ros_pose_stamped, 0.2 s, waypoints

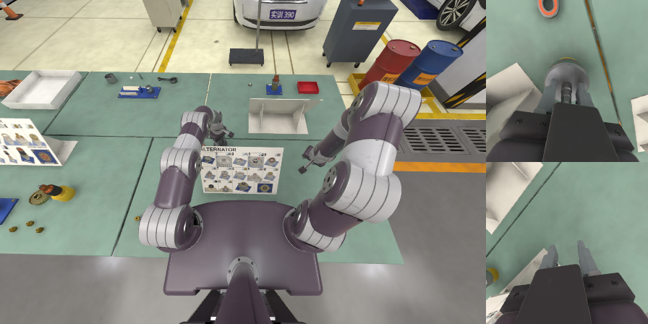R 395 -328 221, 37 -15 -92, -58 -81 -10, 41. L 585 141 84, -1 0 -100, 79 -61 0, 39. Base. Head 0 62. Camera 8 -1 918, 47 0 -88, 0 -100 0
right_pose: {position: {x: 0.3951, y: -0.3277, z: 0.2205}, orientation: {x: 0.929, y: -0.307, z: 0.205, w: 0.014}}
right_gripper: {position: 0.0407}
left_pose: {position: {x: 0.5850, y: 0.1410, z: 0.0845}, orientation: {x: -0.898, y: -0.439, z: 0.003, w: 0.001}}
left_gripper: {position: 0.0394}
base: {forward: 0.0000, left: 0.0000, turn_left: 0.000}
head: {pan: 0.001, tilt: 1.081}

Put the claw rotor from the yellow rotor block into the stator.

right_pose: {position: {x: 0.3953, y: -0.3277, z: 0.2205}, orientation: {x: 0.929, y: -0.307, z: 0.205, w: 0.014}}
left_pose: {position: {x: 0.5851, y: 0.1404, z: 0.0848}, orientation: {x: -0.898, y: -0.439, z: 0.003, w: 0.001}}
left_gripper: {position: 0.0004}
base: {forward: 0.0001, left: 0.0000, turn_left: 0.000}
head: {pan: 0.000, tilt: 1.081}
